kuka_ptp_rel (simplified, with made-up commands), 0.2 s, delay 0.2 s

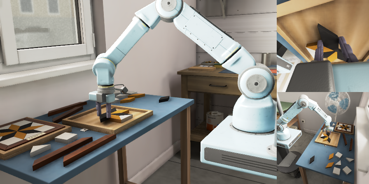R joints -13 43 15 95 -27 50 -68, 566 221 822, 1 2 -100, 100 0 1, 38. Torso joints 441. Camera -136 1040 1146, 54 -81 -22, -83 -55 -4

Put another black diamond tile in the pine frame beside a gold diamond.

PTP_REL {A1 -0.04, A2 0.21, A3 -0.03, A4 0.10, A5 0.00, A6 -0.34, A7 0.15}
GRIP(53.4)
